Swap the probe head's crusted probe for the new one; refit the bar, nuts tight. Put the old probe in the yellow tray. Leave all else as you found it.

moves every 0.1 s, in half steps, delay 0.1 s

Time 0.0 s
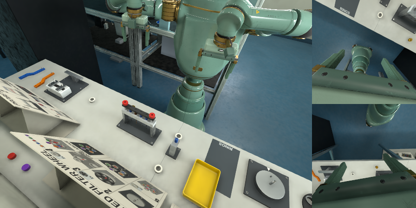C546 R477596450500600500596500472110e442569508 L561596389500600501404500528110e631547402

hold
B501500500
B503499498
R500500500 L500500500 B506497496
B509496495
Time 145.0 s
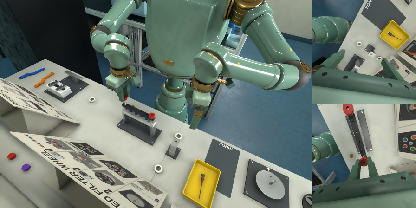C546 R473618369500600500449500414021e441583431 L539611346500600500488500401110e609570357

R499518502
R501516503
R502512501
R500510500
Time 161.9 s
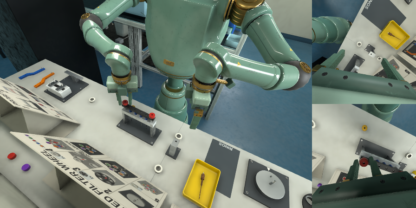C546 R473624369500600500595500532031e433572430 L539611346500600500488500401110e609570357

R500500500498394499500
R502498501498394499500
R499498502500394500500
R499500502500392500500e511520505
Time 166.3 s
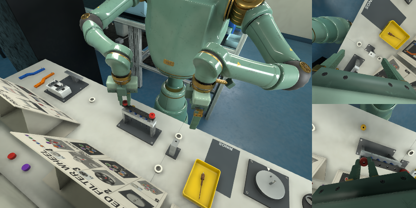C546 R473625369500600499599500485021e432568430 L539611346500600500488500401110e609570357

R503500503500606500500
R503498503501606498500
R503498503501608498500
R503498503503608499500
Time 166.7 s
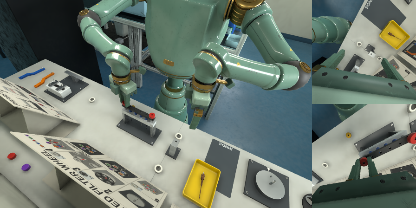C546 R473625369499600499557500418021e432565429 L539611346500600500488500401110e609570357

R503498503501592498514
R504498502500514500510
R504498502500434500500e504516502
R500498500500400500500
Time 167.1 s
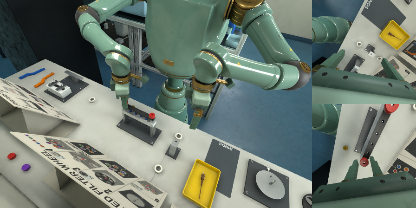C546 R473625369499600500526500403031e432564429 L539611346500600500488500401110e609570357

R499500502500394500500
R499500502500392500500
R500500500500394500500
R500500500500394500500e507522505
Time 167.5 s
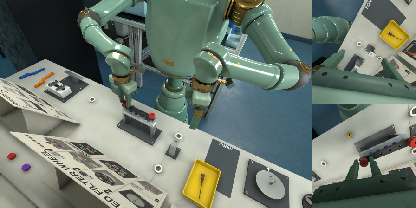C546 R473625369500600500588500453031e432568429 L539611346500600500488500401110e609570357

R500500500500394500500
R501500503500392500500
R501498503500394500500
R500498500500394500500
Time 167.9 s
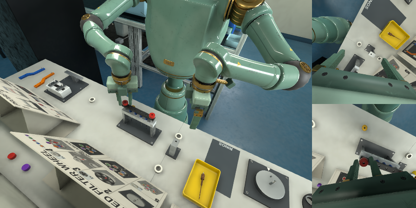C546 R473625369500600500595500532031e433572430 L539611346500600500488500401110e609570357

R500500500500394500500e509520504
R502502501498394499500
R500500500498394499500
R499498502500392500500
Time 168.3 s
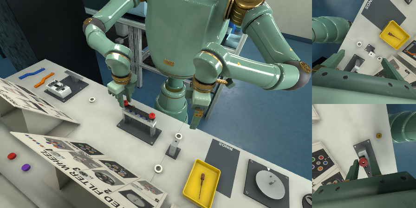C546 R474625369500600500542500591031e435576431 L539611346500600500488500401110e609570357

R499498502500394500500
R499500502500394500500e509520504
R500500500498394499500
R502500501498394499500
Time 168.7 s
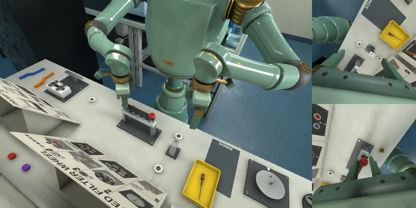C546 R473625369500600500462500593031e437579432 L539611346500600500488500401110e608570357

R502500501500394500500
R499500502500394500500
R499500502498392499500e513520505
R500500500498392499500
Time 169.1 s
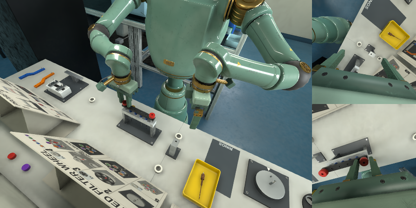C546 R473625369500600500407500536031e439582432 L539611346500600500488500401110e609570357

R502500501500394500500
R501498503500394500500
R499500502498394499500e512518503
R499500502498394499500
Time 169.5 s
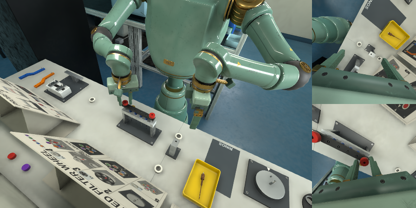C546 R473624369500600500410500456031e441586433 L539611346500600500488500401110e609570357

R500498500500400500500
R500498500500438500500
hold
R500500500500498500500
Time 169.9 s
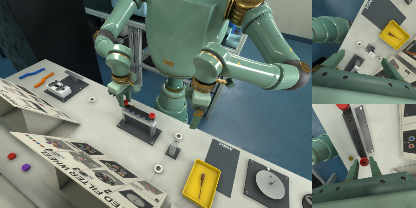C546 R473624369500600500449500414031e442587433 L539611346500600500488500401110e609570357

R502500501500500500469
hold
hold
hold
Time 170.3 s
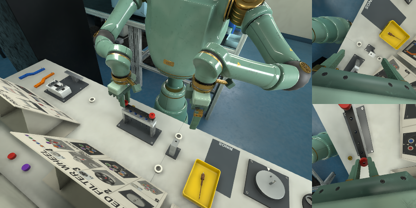C546 R473625369500600500449500414021e443587433 L539611346500600500488500401110e608570357

hold
hold
R501500503500548500500e498498499
R501500503500594500500
R501500503500610500500
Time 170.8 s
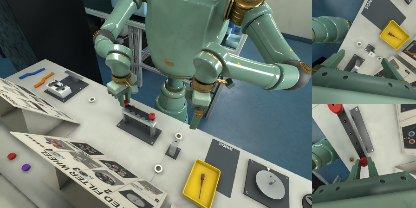C546 R473625369500600500423500436021e442586433 L539611346500600500488500401110e609570357

R501498503502610501500
R501498503502610501500e490488498
R501498503502610501500
R501498503502608501500
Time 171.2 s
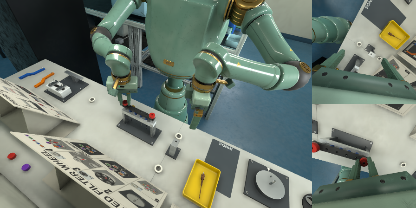C546 R473625369500600500401500515021e439583432 L539611346500600500488500401110e609570357

R501498503502610501500
R501498503502610501500e493486497
R501498503502608501500
R501498503502608501500
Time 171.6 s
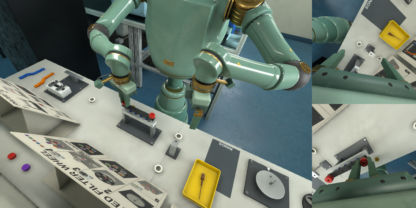C546 R473625369500600500445501583021e437580432 L539611346500600500488500401110e609570357

R501498503502610501500
R501498503502610501500
R501498503502608501500e495486496
R501498503502608501500
